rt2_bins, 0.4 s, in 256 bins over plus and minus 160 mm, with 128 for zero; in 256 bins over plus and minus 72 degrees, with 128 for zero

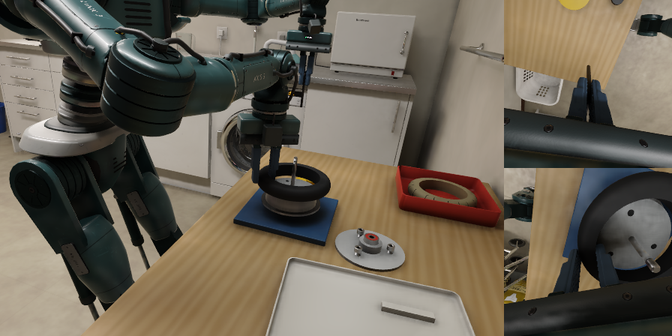R 394 -91 89, -1 -1 -100, 93 38 -1, 22. L 440 237 235, 0 -1 -100, -99 10 0, 5. Base. Camera 477 -728 371, -15 91 -38, 98 19 6

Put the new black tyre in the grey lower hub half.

0 128 128 123 128 128 128 255 128 128 128 128 128 128 255 128 128 128
